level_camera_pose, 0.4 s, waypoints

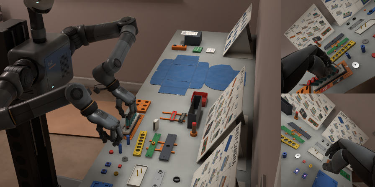R -133 778 1101, 1 100 0, 96 -1 -26, 24, tips 17 27 123, 25 67 125, 6 67 124, -13 40 67. L -87 855 1395, 0 100 0, -96 0 27, 9, tips 17 -33 123, 25 -61 125, 6 -55 124, -14 -43 57. Base. Camera 1789, -1 47 88, 100 3 0
R467695525501600500596499474024t500500500i500500500m500500500r500500500 L478714599500600500404500527009t500500500i500500500m500500500r500500500 B500500500

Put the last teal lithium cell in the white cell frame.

R467695525501600500596499474025 L478715599502600495404504527000t502485495i499510497m500506497
